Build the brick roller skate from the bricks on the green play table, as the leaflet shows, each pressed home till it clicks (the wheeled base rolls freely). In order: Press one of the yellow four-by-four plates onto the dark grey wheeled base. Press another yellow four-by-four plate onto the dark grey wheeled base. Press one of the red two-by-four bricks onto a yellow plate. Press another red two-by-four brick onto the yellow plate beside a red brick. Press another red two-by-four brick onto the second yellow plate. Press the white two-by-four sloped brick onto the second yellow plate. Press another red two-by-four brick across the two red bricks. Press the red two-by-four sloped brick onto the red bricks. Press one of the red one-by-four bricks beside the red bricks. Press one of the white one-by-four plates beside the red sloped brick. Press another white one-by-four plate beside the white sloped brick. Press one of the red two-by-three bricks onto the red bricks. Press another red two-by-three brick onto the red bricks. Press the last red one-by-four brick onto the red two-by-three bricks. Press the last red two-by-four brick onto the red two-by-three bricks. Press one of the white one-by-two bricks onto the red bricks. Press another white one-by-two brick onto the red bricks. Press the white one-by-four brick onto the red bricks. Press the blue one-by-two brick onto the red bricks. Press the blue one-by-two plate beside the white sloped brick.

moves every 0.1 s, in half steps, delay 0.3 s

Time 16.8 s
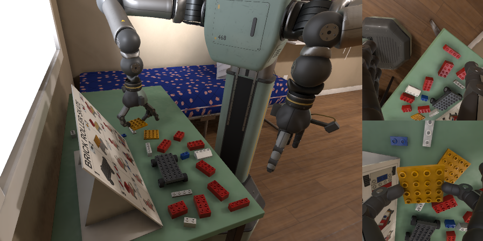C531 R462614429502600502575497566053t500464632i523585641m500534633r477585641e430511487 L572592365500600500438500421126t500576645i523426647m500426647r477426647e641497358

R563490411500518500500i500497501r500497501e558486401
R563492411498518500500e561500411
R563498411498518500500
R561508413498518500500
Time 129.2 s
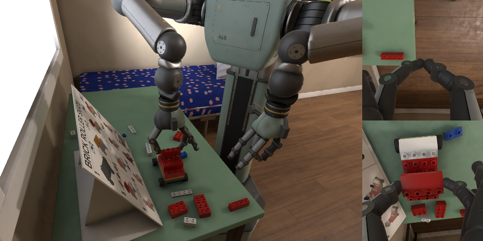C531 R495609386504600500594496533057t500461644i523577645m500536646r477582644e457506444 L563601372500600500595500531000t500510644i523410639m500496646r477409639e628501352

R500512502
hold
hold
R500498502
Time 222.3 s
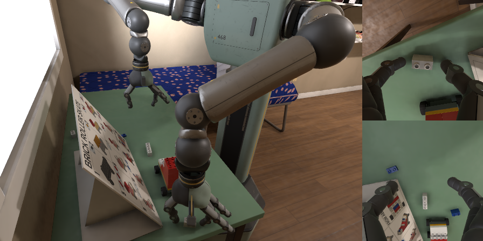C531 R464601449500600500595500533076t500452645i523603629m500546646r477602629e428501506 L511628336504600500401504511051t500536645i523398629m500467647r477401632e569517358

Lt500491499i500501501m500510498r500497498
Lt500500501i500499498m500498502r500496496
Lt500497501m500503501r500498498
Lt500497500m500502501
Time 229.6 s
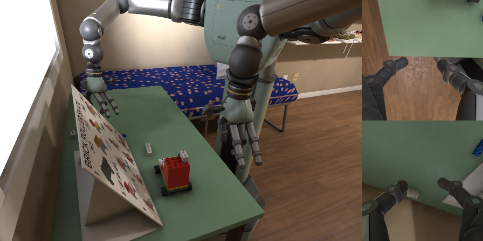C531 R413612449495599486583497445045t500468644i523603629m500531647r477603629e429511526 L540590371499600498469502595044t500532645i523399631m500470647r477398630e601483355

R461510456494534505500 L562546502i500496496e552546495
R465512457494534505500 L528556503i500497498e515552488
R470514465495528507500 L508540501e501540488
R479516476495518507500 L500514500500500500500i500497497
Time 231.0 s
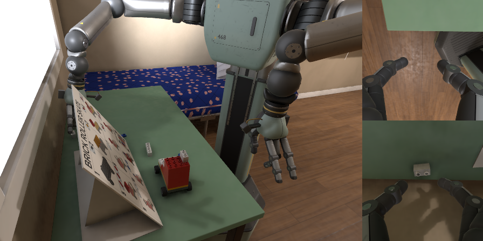C531 R396618434481597484551496414045t500468644i523603629m500531647r477603629e427514509 L563601372500600500469500595044t500532645i523397629m500470647r477397629e626497353

R500520500
R496542496
R495550494
R493540495
R498522498
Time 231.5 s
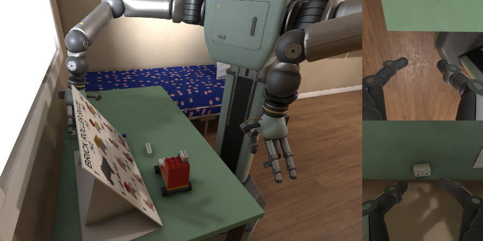C531 R396620434481597484551496414045t500468644i523603629m500531647r477603629e427515509 L563601372500600500469500595044t500532645i523397629m500470647r477397629e625497353

hold
hold
hold
hold
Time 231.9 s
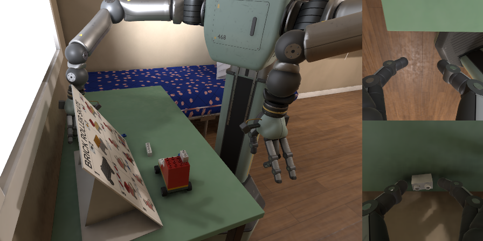C531 R395629432482597484551496414045t500468644i523603629m500531647r477603629e427519505 L563601372500600500469500595044t500532645i523397629m500470647r477397629e625497353

Rt500503500m500497500
Rt500506500m500493500
Rt500509500m500490500
Rt500511500m500490500
Rt500508499i500498502m500488497r500498502
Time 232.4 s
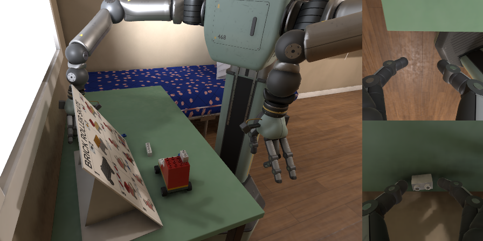C531 R395629433481597484551496414043t500469645i523603629m500529647r477603629e427519505 L563601372500600500469500595044t500532645i523397629m500470647r477397629e625497353

Rt500518494i500495504m500472488r500495504
Rt500528487i500494505m500458475r500494505
Rt500531484i500494505m500456472r500494505
R502488504t500532484i500494505m500456472r500494505
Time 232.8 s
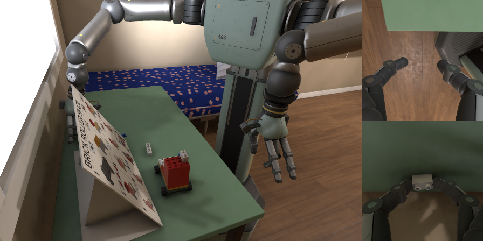C531 R395629433481597484551496414027t500476645i523602630m500521646r477602630e427519505 L563601372500600500469500595044t500532645i523397629m500470647r477397629e625497353

R507468505i500493505r500494505
R515454510i500493505r500493505e498474518
R524454520i500493504r500493504
R532456535i500493504r500495503 L502498502
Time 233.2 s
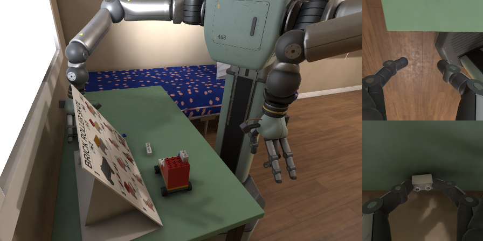C531 R395627433481597484551496414024t500478644i523595636m500520646r477595636e427519506 L563601372500600500469500595044t500532645i523397629m500470647r477397629e625497353

R543454548500498500500i500493504r500494503
R552456555i500493504r500493504
R556456555
R557456550i500496502r500495502
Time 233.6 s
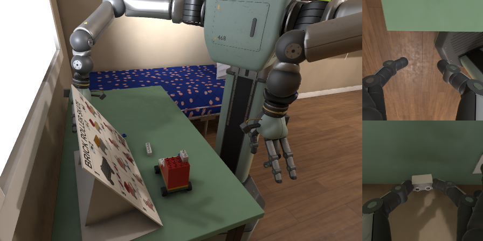C531 R400617438481597484552496414024t500478644i523586641m500520646r477587641e427514513 L563601372500600500469500595044t500532645i523397629m500470647r477397629e626497353

R559458544500500500500
R565460527e509486531
R569460507i500498501r500498501
R571466483500502500500
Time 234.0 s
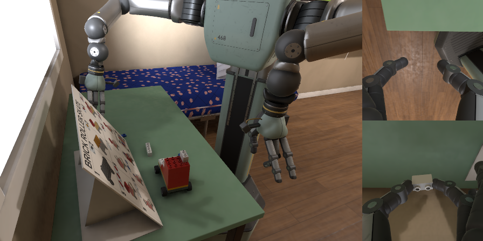C531 R413608450481597484552495415024t500478644i523580644m500520646r477580644e430512529 L563601372500600500469500595044t500532645i523397629m500470647r477397629e626497353

R568474459500504500500
R566478441500506500500
R569480431502506500500
R571482424500506498500e494468382
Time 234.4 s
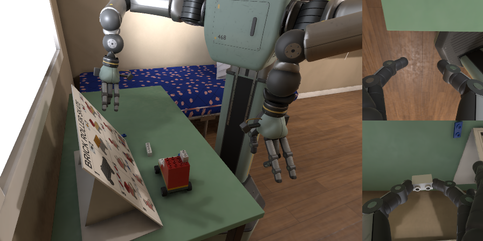C531 R427600450481597483551495414024t500478644i523578645m500520646r477578645e431509532 L563601372500600500469500595044t500532645i523397629m500470647r477397629e625497353

R570484420500506498500e504456379
R568482421500506500500e512458380
R570482420500506500500e522470379
R570484418e534460382
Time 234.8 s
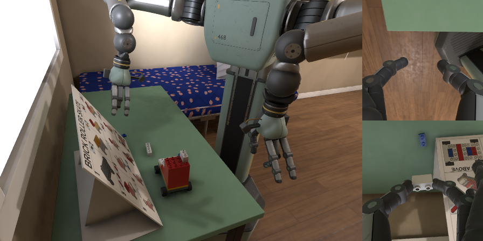C531 R442597434481597485547496412024t500478644i523578645m500520646r477577645e428504511 L563601372500600500469500595044t500532645i523397629m500470647r477397629e625497353

R568486421498504498500e543462389
R566484421498506498500
R568484421498506498500e554480400
R568486423500506500500e564472403
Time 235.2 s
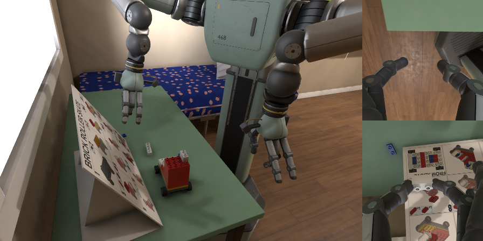C531 R457594416480597486544496410024t500478644i523578645m500520646r477577645e433495485 L563601372500600500469500595044t500532645i523397629m500470647r477397629e625497353

R568486421500506500500e567480409
R566490423500506500500e566494417
R566494423498506500500e576488422
R564502423498506500500e581494425
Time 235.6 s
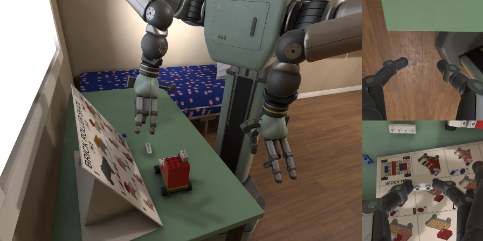C531 R471591398479597487539496408024t500478644i523578645m500520646r477577645e445489463 L563601372500600500469500595044t500532645i523397629m500470647r477397629e625497353

R566506421498506498500e581512427
R563512429500506498500
R552516438
R536518456498502500500
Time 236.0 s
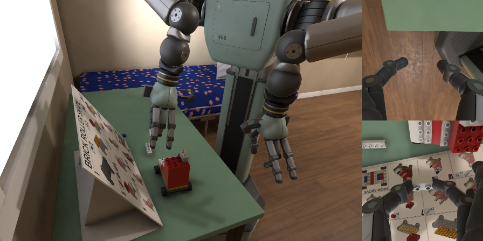C531 R486590381478597488535496406024t500478644i523578645m500520646r477577645e461486445 L563601372500600500469500595044t500532645i523397629m500470647r477397629e625497353

R517520474498502500500
R505518489
hold
hold
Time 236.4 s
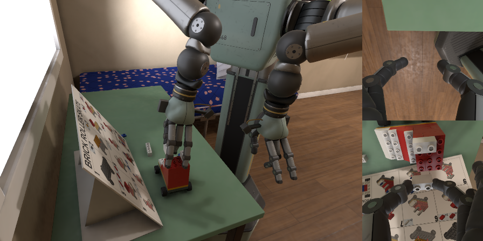C531 R496594368478597489532496405024t500478644i523578645m500520646r477577645e475492434 L563602372500600500469500595044t500532645i523397629m500470647r477397629e625497353

R500498504
hold
hold
hold
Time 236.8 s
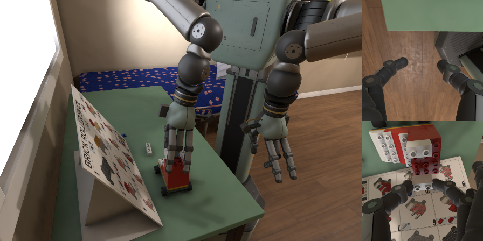C531 R496596367478597488532496405024t500478644i523578645m500520646r477577645e477494432 L563601372500600500469500595044t500532645i523397629m500470647r477397629e625497353

R498498504
hold
R498498504
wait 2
R500504500502502500500
R502510500504502502500
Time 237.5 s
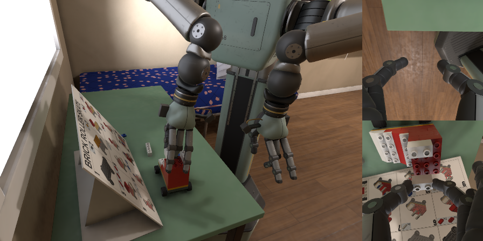C531 R496596367478597488532496405024t500478644i523578645m500520646r477577645e477494432 L563601372500600500469500595044t500532645i523397629m500470647r477397629e625497353

R502512502
R502508502502500500500
hold
R498500502
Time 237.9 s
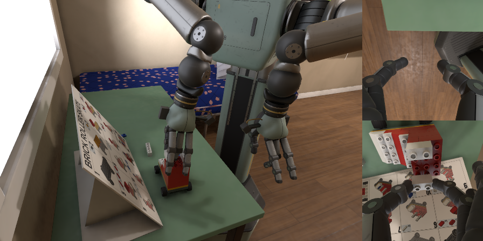C531 R496598367478597490531498405024t500478644i523578645m500520646r477577645e478495431 L563601372500600500469500595044t500532645i523397629m500470647r477397629e625497353

hold
hold
R500498502498500500500
hold
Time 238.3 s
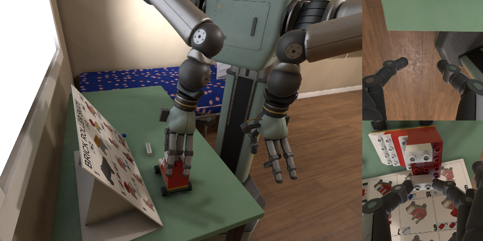C531 R496599367478597491531498405024t500478644i523578645m500520646r477577645e479496431 L563601372500600500469500595044t500532645i523397629m500470647r477397629e625497353

R498502504
R498506504
hold
hold
R500504504
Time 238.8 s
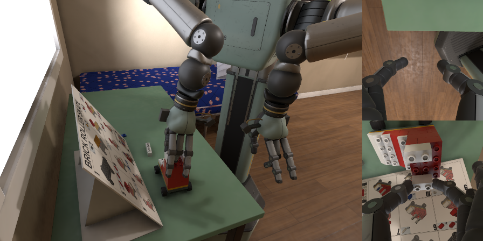C531 R496599367478597490531498405024t500478644i523578645m500520646r477577645e478496431 L563601372500600500469500595044t500532645i523397629m500470647r477397629e625497353

R500508504
R500510504
R498512502
hold
